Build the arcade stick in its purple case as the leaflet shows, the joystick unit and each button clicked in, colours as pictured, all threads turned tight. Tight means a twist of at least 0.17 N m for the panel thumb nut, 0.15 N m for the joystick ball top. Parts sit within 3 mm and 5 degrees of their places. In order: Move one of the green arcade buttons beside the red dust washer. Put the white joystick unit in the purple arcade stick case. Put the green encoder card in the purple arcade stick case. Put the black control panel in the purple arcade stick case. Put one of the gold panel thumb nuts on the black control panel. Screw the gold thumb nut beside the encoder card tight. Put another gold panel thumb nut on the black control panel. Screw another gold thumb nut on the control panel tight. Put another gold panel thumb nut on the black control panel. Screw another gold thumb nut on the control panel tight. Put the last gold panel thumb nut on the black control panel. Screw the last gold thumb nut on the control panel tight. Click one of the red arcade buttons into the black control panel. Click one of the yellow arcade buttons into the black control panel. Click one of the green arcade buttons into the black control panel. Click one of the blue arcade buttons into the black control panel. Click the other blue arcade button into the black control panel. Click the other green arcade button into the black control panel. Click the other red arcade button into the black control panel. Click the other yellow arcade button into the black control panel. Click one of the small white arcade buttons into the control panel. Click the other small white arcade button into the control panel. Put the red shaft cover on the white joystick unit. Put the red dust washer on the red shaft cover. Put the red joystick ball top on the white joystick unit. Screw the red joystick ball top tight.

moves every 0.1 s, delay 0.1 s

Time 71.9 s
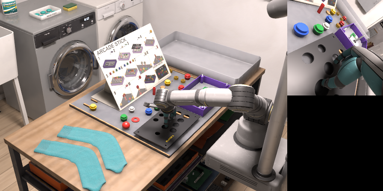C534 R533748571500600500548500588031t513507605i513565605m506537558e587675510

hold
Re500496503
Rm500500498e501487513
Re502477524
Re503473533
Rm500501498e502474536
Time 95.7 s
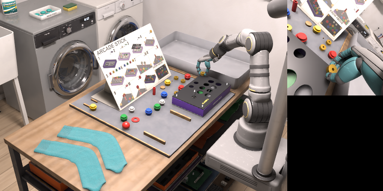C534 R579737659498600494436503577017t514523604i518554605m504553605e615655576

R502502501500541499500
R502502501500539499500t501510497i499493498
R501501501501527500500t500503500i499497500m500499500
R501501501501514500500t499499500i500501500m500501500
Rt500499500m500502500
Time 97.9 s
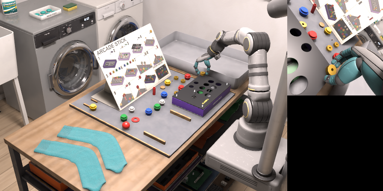C534 R579736659515599497402516512032t513517605i517562605m504561605e615660586

R499498497502430493500
R500499497502431496500
R501499498501431498500
R502500498500431499500
R502500499500430499500
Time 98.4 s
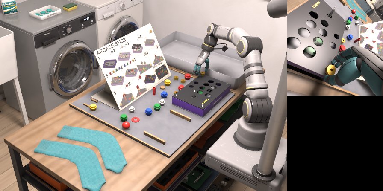C534 R579735659514598516435521427032t513517605i517562605m504561605e612672600

R502500499500430500500
R502500499500435500500t500504500i500497500m500498500
R501500499499455500500t500506500i500494500m500496500
R501500500500477499500m500496500
R500500500t500505500i500494500m500496500
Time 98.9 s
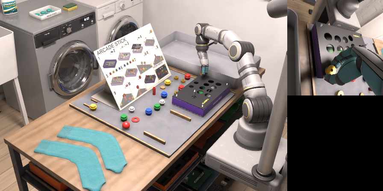C534 R579735658498598520509521403024t513521605i517557606m504558605e607678604

Rt500502500i500495500m500496500
Rt500499500m500496501
Rt500503499i500498499m500501500
Rt500508498i500496498m500500499
Rt501512497i500494498m500499499
Ri500493498m500498499
R499500500500504500500t500511497
R499500500500523500500i500492498m500498499
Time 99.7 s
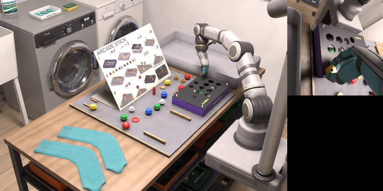C534 R579735659498598521510521403018t513524604i518554605m504555605e607678603

R498500500500546500500
R497500500500562501500i499492498
R497500501500567501500t502510498
R497500502500568501500
R497500502500568500500
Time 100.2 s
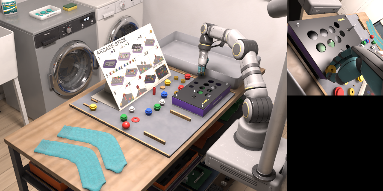C534 R579735658514598516433521428018t512524604i518554605m504555604e613672599

R498500503500568500500
R498500503500568500500
R499500504500568500500
R500500504500568500500
R501501504500568500500
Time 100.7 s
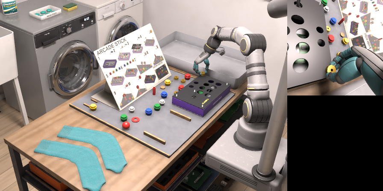C534 R579735659522598497403522512018t513524604i518554605m504555604e614661587

R501501504501568500500
R502501504501569500500
R502500503501569500500
R503500503501568500500
R503501502501568500500
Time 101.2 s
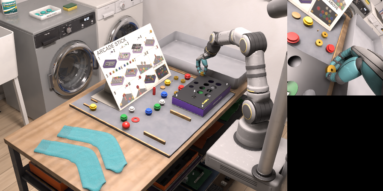C534 R579735659509598480461522590018t513524604i518554605m504555604e608656575

R504501502501568500500
R504501501500569500500
R504500500500569500500
R503501499500569499500
R503501499500569499500
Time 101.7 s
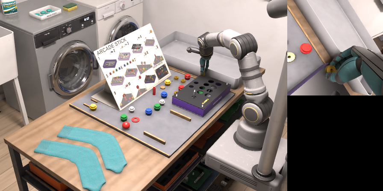C534 R579735659485598484565522573017t513524605i518553605m504554604e597659576

R502501498500569499500
R502501498500569500500
R501501497500569500500t502507498i499496499m500501501
R500501497499569500500
R499502497499569500500
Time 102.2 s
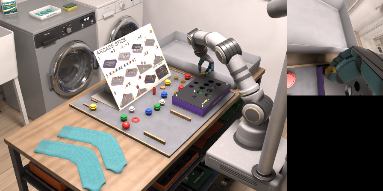C534 R580735659479598504597521490016t513524604i517553605m504554604e586670585

R498502497499569501500t500506499i500495499m500498500
R498502497499564501500t500506499
R497502498498545501500t500502500i500498499m500500499
Rt501495500i500505500m500504500
Rt501491501i500509500m500507500
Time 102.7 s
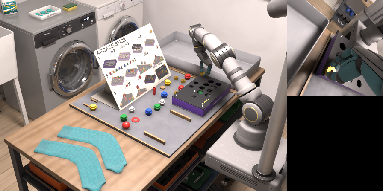C534 R580735659490598519552521417014t512527604i518553605m504555605e587679595

R498502500499501501500t501490501i500509500
Rt500490501
Rt500495500i500502500
Rt500499500
hold
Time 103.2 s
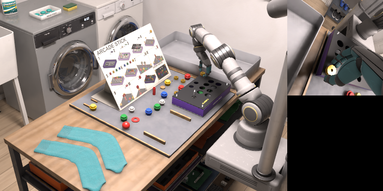C534 R579736659490598518550521416033t513516605i518562605m503561605e587680595

hold
R501500500500477500500
R502500501500454500500
R501499502500436500500
R501499502500432500500
R500499502500431500500
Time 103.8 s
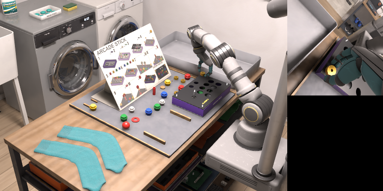C534 R579736659481598510586521453032t513517605i518562605m503561605e585673588

R500500502500431500500
R499500503500432500500
R499500503500432500500
R499500502500432500500
R498500501500432500500
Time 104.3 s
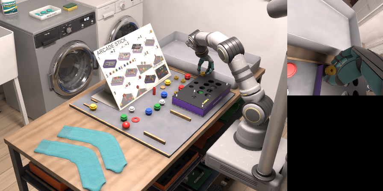C534 R579736659483598487577522560032t513517605i518562605m503561605e593661577

R498499501500432500500
R497499501500432500500
R498499501500432500500
R498500501501432500500
R498500501500432501500
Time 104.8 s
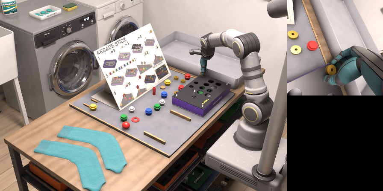C534 R579736659501598478497522598032t513517605i518562605m503561605e606656575

R498500500500432501500
R498500499499432501500
R498499499500431501500
R498500498500431501500
R498500498500431501500
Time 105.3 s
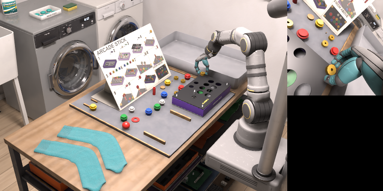C534 R579736659519598490415521547032t513517605i518562605m503561605e613659584

R499500498499432500500
R500500498499432500500
R502500498500432500500
R502500498500432500500
R502500498500432500500
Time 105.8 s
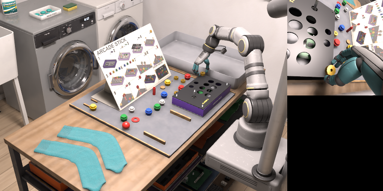C534 R579736659518598511416521450032t513517605i518562605m503561605e613670597

R502500498499432500500
R502500499499432500500
R502500500500436500500t500504500i500497500m500498500
R501500500500455500500t500506500i500495500m500495500
Ri500495500
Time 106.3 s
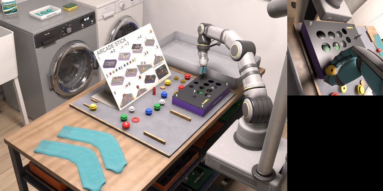C534 R579736659499598521505521402028t513519605i518559605m504560605e607678603

R500500500500494499500t500505500i500495500m500495500
Rt500500499i500495500m500495500
R500500500500500500500t500503499i500498500m500500499
Rt500507498i500497498m500500499
Rt501512497i500495498m500499499
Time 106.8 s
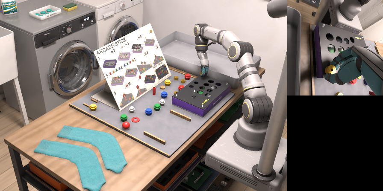C534 R579736658498598521510521403021t513521604i518555606m504555605e607678603

R499500500500504500500
R499500499500523500500i500494499
R498500499500546500500
R498500500500562500500
R497500501500567500500m500498500
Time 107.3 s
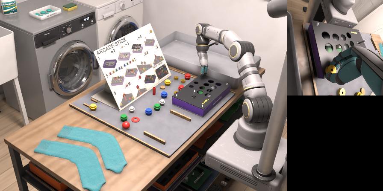C534 R579736659507598520468521408018t512523604i518554605m504555604e610676602

R497500501500568500500t501508499i499495499
R497500502500568500500t501507499i499496499m500499500
R498500502500568500500t502508498i499495498m500498499
R498500503500568500500t502510497
R499500503500568500500i499495498
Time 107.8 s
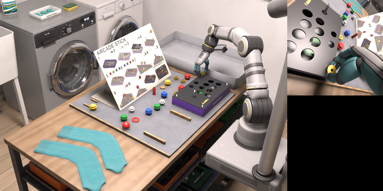C534 R579736658521598504404522481018t513523604i518554605m503554604e614665592

R499500504500568501500
R500500504501568500500i499494499
R501500504501568500500
R502500503501568500500
R502500503501568500500t501508498i500494498
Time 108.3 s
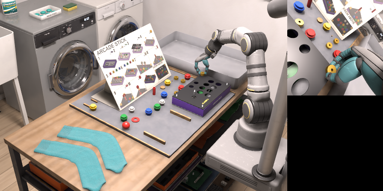C534 R579736659514598484435521573018t513524604i518555605m503554604e611657579

R502500502500568500500t501506499i500496499m500499500
R503500502500569500500i500495499
R503500501500569500500i499496499
R503501501501569500500m500498499
R503500500501569499500t500508498i499495498
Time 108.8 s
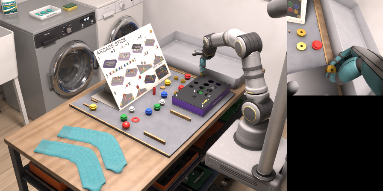C534 R579736659493598479530522593019t514523604i518555605m503554605e601657574

R503500500501569499500t500509498i500494498m500498499
R503500499500569499500t500510497
R502501498500569500500i500494498m500498499
R502501498500569500500t501511498
R501501498500569500500t501507499i499497500m500499500
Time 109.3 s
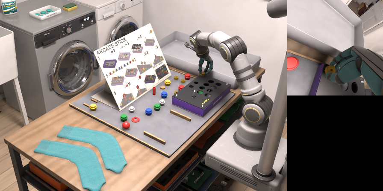C534 R579736659480598494593521530017t513524604i518553605m503554604e589666581

R500501497500568500500t501506499
R499501497500568500500
R499501497500568500500
R498502498499565501500t502505499i500498499
R498502499499545501500t501502500i500499500m500499500
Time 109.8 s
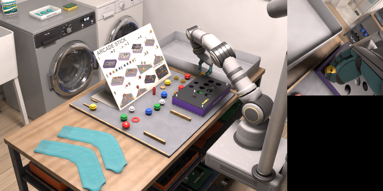C534 R580736659487598516566521428018t512523604i518554605m503554604e585678593

R499501499499523501500t500499500i500501500m500501500
R499501500t500499500i500502500m500502500
Rt500498500i500502500m500503500
Rt500498500i500503500m500503500
Rt500495500i500507500m500506500
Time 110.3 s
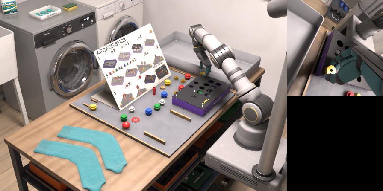C534 R579736658490598518550520416023t512521605i518556605m503556604e586680595

Ri500506500
Rt501497500i500504500m500504501
hold
hold
hold
R501500501500477500500
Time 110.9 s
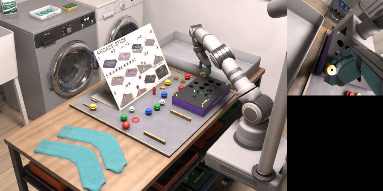C534 R579736659490598518550520416032t513517605i518562605m503562605e586680595

R502500501500454500500
R501499502500436501500
R501499502500432500500
R501499503500432500500
R500500502500431500500
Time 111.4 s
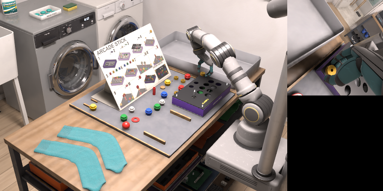C534 R580736659479598504596521482032t513517605i518562605m503562605e586671585

R500499502500432500500
R499499502500432500500
R498500502500432500500
R498500502500432500500
R498500502500432500500
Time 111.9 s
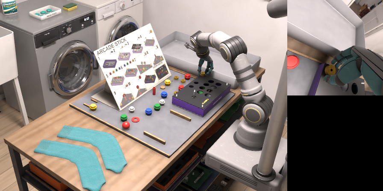C534 R579736659485598485571521567032t513517605i518562605m503562605e596659575

R498499502501432500500
R497500501500432501500
R498499500500432501500
R498499500500432500500
R498499500500432500500
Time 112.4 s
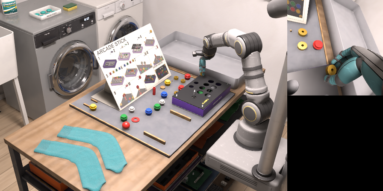C534 R579736659505598479477522595032t513517605i518562605m503562605e608656576

R498500499500432501500
R498500499499431501500
R498500499499431501500
R499500498500431501500
R500500498500432501500
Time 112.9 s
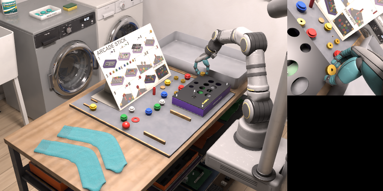C534 R579736659521598494407522528032t513517605i518562605m503562605e613661587

R501500498500432501500
R501500498499432500500
R501501498499432500500
R501500498500432500500
R502500498500432500500
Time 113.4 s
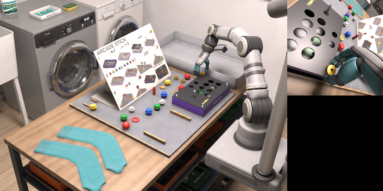C534 R579736659515598514428521433032t513517605i518562605m503562605e612672600

R502500499500432500500
R502500500500436499500t500504500i500497500m500497500
R501500500500455500500t500507500i500494500m500495500
Rm500495500
R500500500500494500500t500506500i500494500m500495500
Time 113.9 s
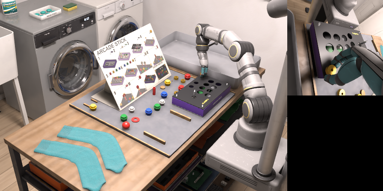C534 R579736658498598521509521403024t513521605i518557606m503558605e607678603

Rt500501500i500497500
Rt500505498i500497499m500499499
Rt501509497i500495498m500499499
Rt501510497
R500499500500504500500t501510498i499494499m500498500
R499499499500523500500
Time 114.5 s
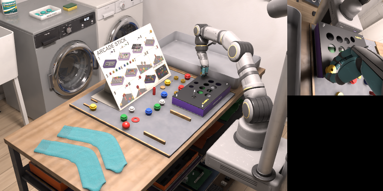C534 R579736659498598521510521403019t513523604i518555605m503555605e607678603

R498500499500545500500
R498500500500562500500i500493498
R497500501500567500500t501510497
R498500501500569500500t502511497m500499499
R498500502500569500500
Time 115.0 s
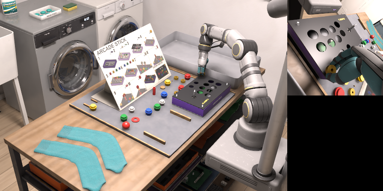C534 R579736659513598517441521422019t512523604i518554605m503554605e612672599

R498500502500568500500
R498500503500568500500
R499500503500568500500
R500500503501568500500
R500500503501568500500
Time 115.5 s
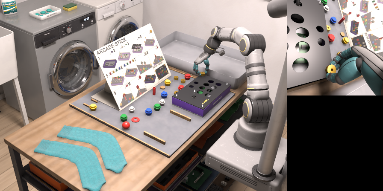C534 R579736659521598497403522512018t512523604i518554605m503554604e613661587

R501500503501568500500
R501500503500568500500
R502500502500568500500
R502500502501568500500
R502500502501568500500
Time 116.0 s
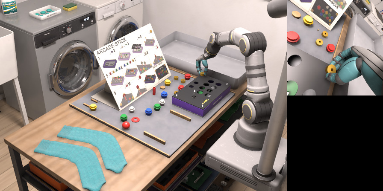C534 R579736659507598479470522593018t512524604i518555605m503554604e608656576

R502500501501569500500
R502500501500569500500
R503500500501569500500
R503500500501569499500
R503500499501569499500
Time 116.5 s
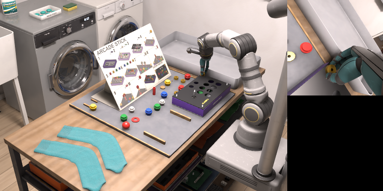C534 R579736659486598485565521573018t512523604i518555605m503554604e596659575

R502500499500569500500
R502500499500569500500
R501500498500569500500
R501501498499569500500
R500501498499569501500t504511498i499494498
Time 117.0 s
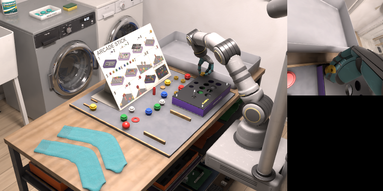C534 R579736659480598505596520479018t512523604i518554605m503554604e585671585

R500501498499568501500
R499501498500564501500t503508499i499495499
R499501499499545501500t501503499i500498500
R500500499499523501500t499500499i501500500m500501500
R501500500499507501500t499499499i500501500m500502500
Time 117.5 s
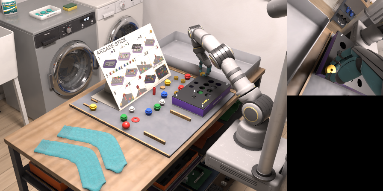C534 R579736659490598518553521418019t512522605i518555606m503554604e586680595

Rt500498500i500502500m500503500
Rt501498500i500503500m500503500
Rt501496500i500506500m500505500
Rt501496500m500505501
Rt501497500
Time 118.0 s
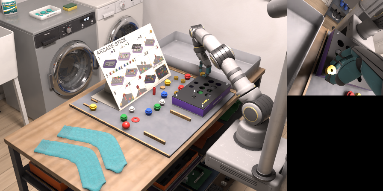C534 R579736658490598518550521416029t512518604i518560606m503559604e586680595

Rt501499500
hold
hold
R500500501500477500500
R501500502500454500500
R501500502500436500500
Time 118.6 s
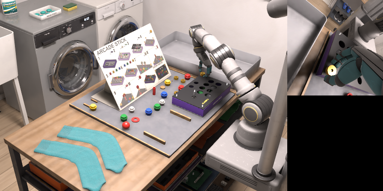C534 R579737659484598513575521437032t513517604i518561606m503561605e585678593

R501499502500432500500
R501499502500432500500
R500499502500432500500e515469472
R500500502500432500500
R499500502500432500500
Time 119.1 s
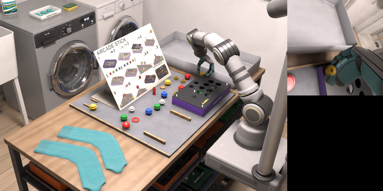C534 R579736659479598495595521523032t513517604i518561606m503561605e589666581

R498500502500432500500
R498500502500432500500
R498500502501432500500
R498499502501432500500
R497499501500432500500
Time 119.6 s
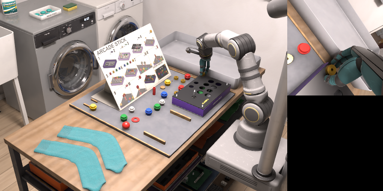C534 R579737659494598480528521594032t513517604i518561606m503561605e601657574

R497499501500432500500
R498500500500432500500
R498500500500432501500
R498500499499431501500
R498500499499431501500
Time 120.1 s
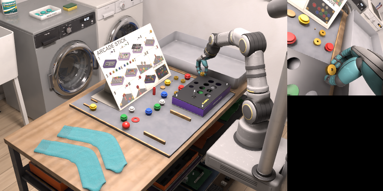C534 R579737659515598485434521572032t513517604i518561606m503561605e611657579

R498500498499431501500
R499500498499431501500
R499500498499431501500
R501500498500432501500
R501500498500432500500
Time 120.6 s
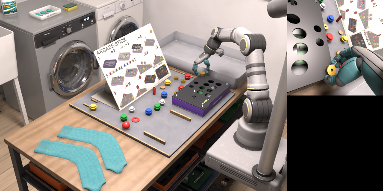C534 R578736659520598505405521477032t513517604i518561606m503561605e614665593

R502500498500432500500
R501500498500432500500
R502500499500432500500
R502500499500432500500
R502500499500436499500t500503500i499496500m500498500
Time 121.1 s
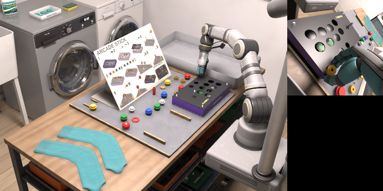C534 R579736659506598520472521406032t513517604i518561606m503561605e610676603

R501500500499456499500t500505500i499494500m500495500
R501499500500478500500
R500500500500494500500t500504500i500494500m500495500
Rt500504500i500498500m500495500
Rt500501500
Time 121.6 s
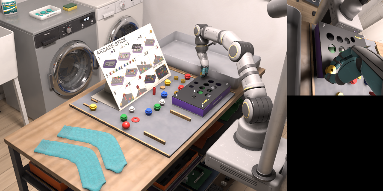C534 R579736658498598521510521403021t513521604i518556606m503555605e607678603

Rt500503500i500496499m501500500
Rt500507498i500493498m500500499
R500500501500504500500
R499500501500523500500m500498499
R498500500500545500500t500505499m500498500
R498500500500562500500t501505499
